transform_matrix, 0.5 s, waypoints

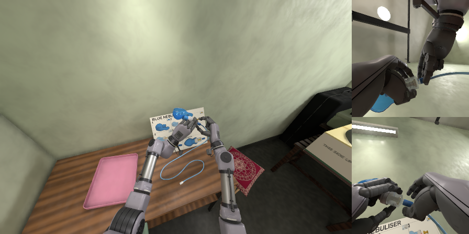R 751 -75 336, 68 72 -14, 54 -36 76, 31, tips 15 24 124, 23 70 125, 5 70 125, -11 41 66, -27 37 60. L 745 -37 346, 89 -45 10, 31 44 -84, 28, tips 12 -27 123, 23 -70 125, 5 -70 124, -12 -43 56, -28 -40 51. Base. Head 6 40. Camera 245 9 793, 76 8 -64, 10 -99 0
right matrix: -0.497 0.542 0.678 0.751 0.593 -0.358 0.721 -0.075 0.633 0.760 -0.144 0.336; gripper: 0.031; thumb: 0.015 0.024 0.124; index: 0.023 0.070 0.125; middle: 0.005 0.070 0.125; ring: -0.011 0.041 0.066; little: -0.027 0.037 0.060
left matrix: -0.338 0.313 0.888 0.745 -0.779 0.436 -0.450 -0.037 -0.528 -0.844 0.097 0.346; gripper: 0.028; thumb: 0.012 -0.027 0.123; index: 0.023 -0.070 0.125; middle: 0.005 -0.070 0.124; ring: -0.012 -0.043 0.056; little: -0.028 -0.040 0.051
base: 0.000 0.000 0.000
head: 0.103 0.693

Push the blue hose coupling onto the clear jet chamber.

right matrix: -0.500 0.543 0.674 0.751 0.591 -0.355 0.724 -0.073 0.633 0.761 -0.144 0.332; gripper: 0.022; thumb: 0.015 0.029 0.124; index: 0.023 0.065 0.125; middle: 0.005 0.065 0.125; ring: -0.011 0.041 0.065
left matrix: -0.338 0.313 0.887 0.745 -0.779 0.436 -0.451 -0.037 -0.528 -0.844 0.096 0.346; gripper: 0.013; thumb: 0.019 -0.066 0.104; index: 0.021 -0.050 0.118; middle: 0.005 -0.051 0.116; little: -0.027 -0.040 0.051
head: 0.101 0.694
